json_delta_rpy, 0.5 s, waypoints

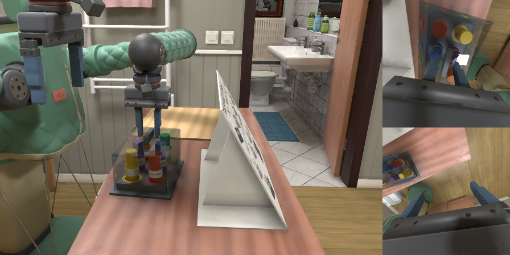R 557 -684 318, 0 0 -100, 0 -100 0, 110. L 613 -385 135, -1 1 -100, -100 -6 1, 34. Camera 882 -1206 453, -18 93 -34, 98 19 1

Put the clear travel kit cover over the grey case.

{"right": {"position": {"x": 0.0, "y": -0.1, "z": -0.1}}, "left": {"position": {"x": 0.0, "y": -0.2, "z": 67.5}, "rotation": {"roll": 0.2, "pitch": 0.1, "yaw": 0.0}}}
